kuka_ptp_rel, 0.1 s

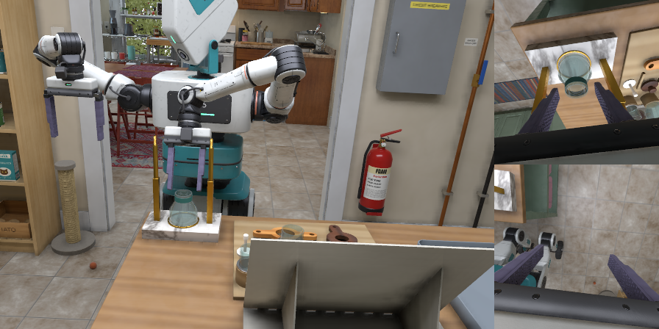R joints 11 115 19 126 -52 98 -140, 279 -341 232, 0 0 -100, 0 -100 0, 128. L joints 125 8 -104 124 88 -78 -61, 375 0 132, 49 3 -87, -5 100 0, 70. Torso joints 278. Base. Camera 1418 216 608, -93 -4 -36, -6 100 5

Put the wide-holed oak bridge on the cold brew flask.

R: PTP_REL {A1 0.06, A2 0.02, A3 0.03, A4 0.05, A5 0.05, A6 0.01, A7 0.05}
L: PTP_REL {A1 0.37, A2 0.64, A3 1.32, A4 -0.55, A5 2.93, A6 -1.05, A7 0.57}
